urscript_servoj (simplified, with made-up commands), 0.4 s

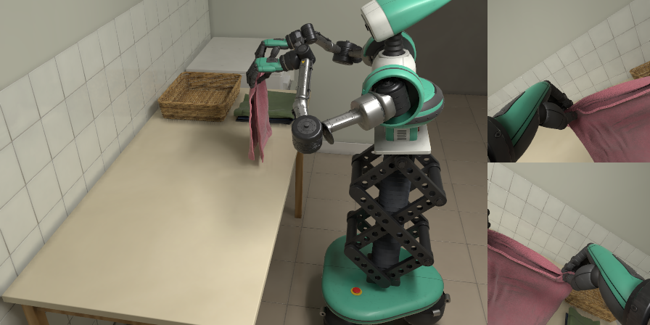R joints 64 53 -41 129 34 -77 61, 531 -135 354, 49 19 -85, 87 0 50, 0, tips 14 41 124, 22 53 126, 2 52 127, -13 47 121, -28 49 109. L joints 75 33 -56 126 19 -100 73, 518 59 357, 51 -7 -86, -85 -16 -50, 1, tips 18 -37 125, 22 -54 127, 2 -52 126, -13 -47 122, -28 -49 109. Torso joints 271. Base. Camera 146 1727 1046, 21 -83 -52, -97 -22 -4
right: servoj([1.1106, 0.9177, -0.7163, 2.2594, 0.5977, -1.3419, 1.0588])
right: rq_move(255)
right: set_thumb([0.014, 0.041, 0.124])
right: set_index([0.022, 0.053, 0.126])
right: set_middle([0.002, 0.052, 0.127])
right: set_ring([-0.013, 0.047, 0.121])
right: set_little([-0.028, 0.049, 0.109])
left: servoj([1.3148, 0.5760, -0.9770, 2.1983, 0.3317, -1.7498, 1.2725])
left: rq_move(252)
left: set_thumb([0.018, -0.037, 0.125])
left: set_index([0.022, -0.054, 0.127])
left: set_middle([0.002, -0.052, 0.126])
left: set_ring([-0.013, -0.047, 0.122])
left: set_little([-0.028, -0.049, 0.109])
set_torso([0.271])
set_base([0.000, 0.000, 0.0000])

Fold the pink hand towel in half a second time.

right: servoj([1.1035, 0.9251, -0.7139, 2.2735, 0.5956, -1.3447, 1.0656])
right: set_thumb([0.021, 0.081, 0.100])
right: set_index([0.018, 0.026, 0.112])
right: set_middle([0.005, 0.037, 0.119])
right: set_ring([-0.013, 0.048, 0.121])
left: servoj([1.3117, 0.5767, -0.9791, 2.2058, 0.3284, -1.7541, 1.2754])
left: rq_move(255)
left: set_thumb([0.021, -0.080, 0.100])
left: set_index([0.019, -0.027, 0.114])
left: set_middle([0.005, -0.039, 0.119])
set_base([0.000, 0.000, -0.0003])
